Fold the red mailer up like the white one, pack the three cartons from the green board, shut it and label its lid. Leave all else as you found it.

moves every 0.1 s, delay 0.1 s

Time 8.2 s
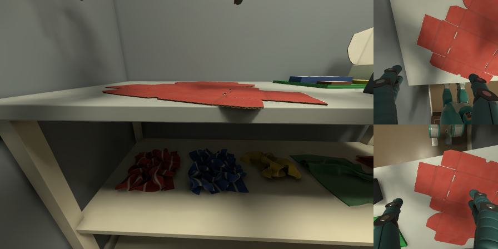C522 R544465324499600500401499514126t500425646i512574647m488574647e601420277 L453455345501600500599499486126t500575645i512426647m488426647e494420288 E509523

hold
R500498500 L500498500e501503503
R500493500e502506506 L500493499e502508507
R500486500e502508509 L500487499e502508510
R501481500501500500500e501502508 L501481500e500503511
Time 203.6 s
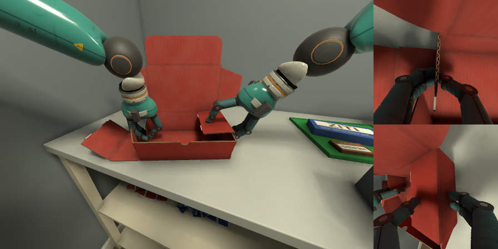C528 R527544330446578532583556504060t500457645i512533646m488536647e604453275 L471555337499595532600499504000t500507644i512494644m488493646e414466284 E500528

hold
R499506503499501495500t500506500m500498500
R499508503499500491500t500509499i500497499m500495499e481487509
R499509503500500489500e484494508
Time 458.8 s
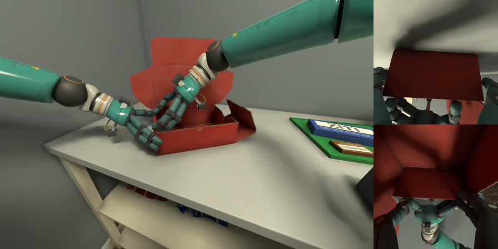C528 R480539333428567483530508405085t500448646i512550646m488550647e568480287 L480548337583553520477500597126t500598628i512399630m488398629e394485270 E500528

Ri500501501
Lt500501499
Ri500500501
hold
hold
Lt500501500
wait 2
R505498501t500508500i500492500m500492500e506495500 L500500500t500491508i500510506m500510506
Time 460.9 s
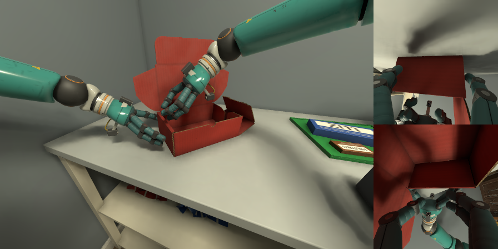C528 R486532335428568484532511406037t500472645i512526646m488527646e574475287 L480548338583553519477500597102t500553649i512440648m488428644e395485270 E500528

R501500500501499499500i500503500 L500500501t500476498i500521502m500524506
R501500500 Lt500528496i500496497m500506500
Rm500502500 L500500500t500529496i500495496m500502497
Ri500501500 Lt500532495i500496496m500499496
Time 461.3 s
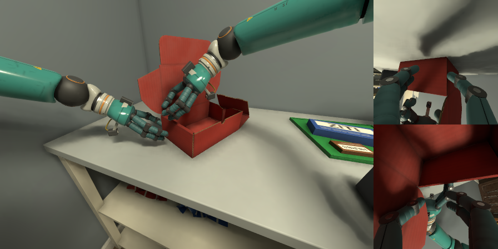C528 R487532335429569484532512406043t500469645i512529647m488529647e574475287 L480548338583553519477500597079t500547651i512455650m488448649e395485270 E500528

R500500500 Li500505498m500506498
Lt500505498i500510499m500510499
Li500510500m500512500
R501499499 L501500500i500505500m500512500
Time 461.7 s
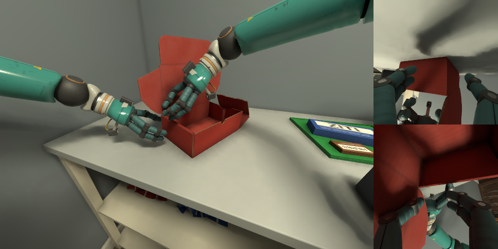C528 R487532335429569484532512406044t500469645i512530647m488530647e574474287 L480548338583553519477500597094t500567646i512458647m488453646e395485270 E500528

R502498498501499500500 L501500501i500504500m500505500
R502499498 Lm500505500
R502500499 Lt500479501i500509499m500508499
R502500500 Lt500489500i500501500m500502500
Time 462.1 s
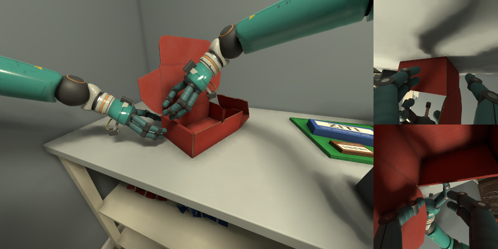C528 R488531334429569484533512407044t500469645i512530647m488530647e575474287 L480548338583553519477500597088t500567645i512463647m488462646e395485271 E500528

R502499501501499500500 Lt500484499m500501500
Lt500486499
R501500501 Lt500485499
R502500500501500499500 Lt500491500i500501500m500501500
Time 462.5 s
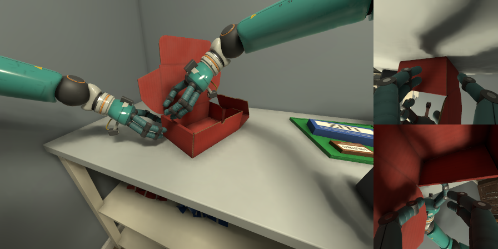C528 R488531335429569484534513407044t500469645i512530647m488530647e576474287 L480548338583553519477500597065t500547645i512464647m488464646e395485271 E500528

R502500500501499499500 Lt500486498i500512498m500512498
R502499501501499500500 Lt500498500i500499500m500499500
R501500501501499500500 Lt500498500i500498500m500498500
R505499501504498499500 Lt500502501m500494501
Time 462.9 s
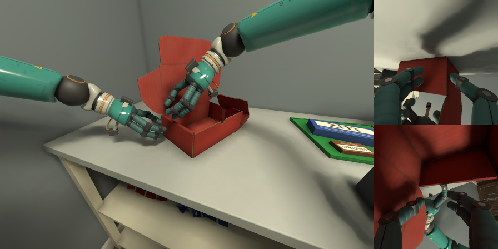C528 R489531335430569484535514407044t500469645i512530647m488530647e576473287 L480548338583553519477500597050t500536645i512469646m488469646e395485271 E500528

R511497502506496497500
R514496504508494497500
R515496504509494497500
R514497503508494497500
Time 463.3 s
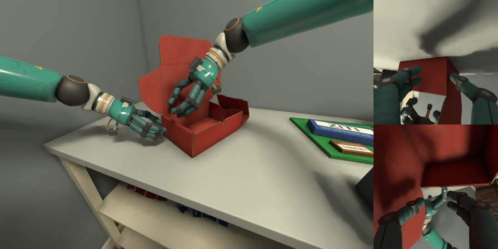C528 R494530336433573487542522412044t500469645i512530647m488530647e579470287 L480548338583553519477500597055t500537645i512465646m488465646e395485271 E500528

R515497504508494496500
R514497504508494496500
R514496504509494497500
R514496503508494497500
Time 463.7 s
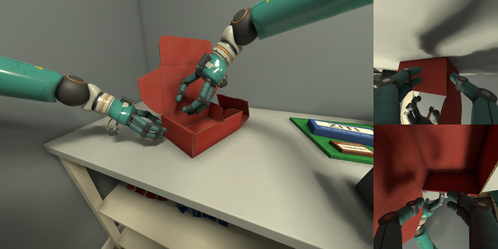C528 R500529338438578490550529418044t500469645i512530647m488530647e582468286 L480548338583553519477500597055t500537645i512465646m488465646e395485271 E500528

R513497503507494497500
R509498503506496498500
R505499501504498499500
R503499500502499499500
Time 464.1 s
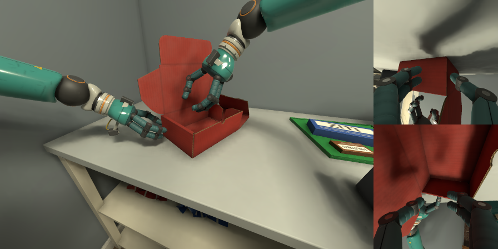C528 R505527339441581494557537427044t500469645i512530647m488530647e586465285 L480548338583553519477500597055t500537645i512465646m488465646e395485271 E500528

R504500501501499499500
R504500501502498499500
R504499501
R503499501502499500500
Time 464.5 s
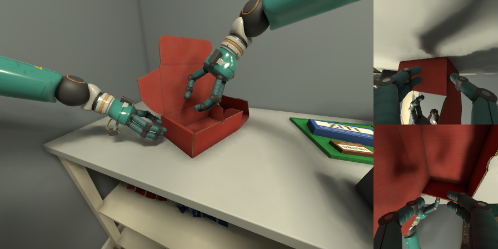C528 R507527340442582495559538429044t500469645i512530647m488530647e586465285 L480548338583553519477500597055t500537645i512465646m488465646e395485271 E500528

R503499501502499499500
R503500501502498499500
R503499501
R503500501501499500500
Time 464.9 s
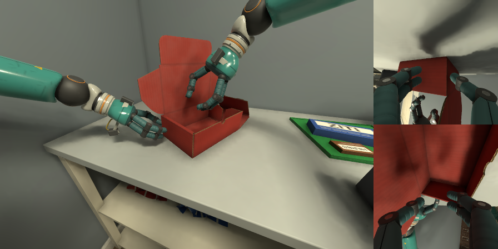C528 R508527340443582496561539431044t500469645i512530647m488530647e587464284 L480548338583553519477500597055t500537645i512465646m488465646e395485271 E500528

R503499501502499500500
R503499500502498499500
R504499500502498499500
R504500501
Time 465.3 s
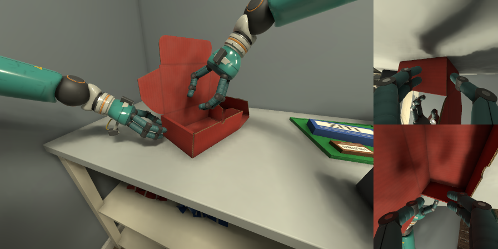C528 R509526340444583497563540434044t500469645i512530647m488530647e588464284 L480548338583553519477500597055t500537645i512465646m488465646e395485271 E500528

R504500501502499500500
R503499501502499500500
R503499501502499500500
R503500501502498499500
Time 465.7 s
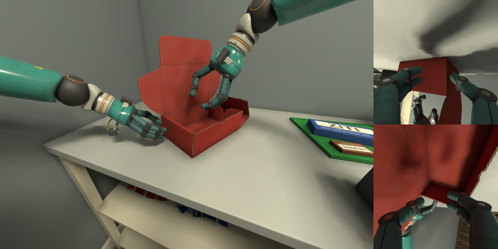C528 R511526341444583499564542435044t500469645i512530647m488530647e589464283 L480548338583553519477500597055t500537645i512465646m488465646e395485271 E500528

R503500501
R503499501501499500500
R504499501502499500500
R504500501502498500500
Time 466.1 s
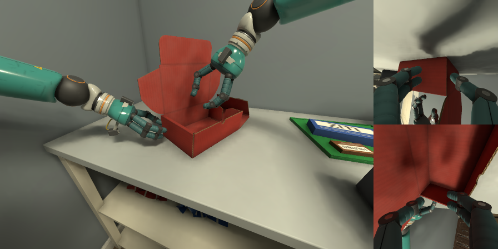C528 R513526341444583499565543438044t500469645i512530647m488530647e590463283 L480548338583553519477500597055t500537645i512465646m488465646e395485271 E500528

R504500501
R503499501501499500500
R503499501502499500500
hold
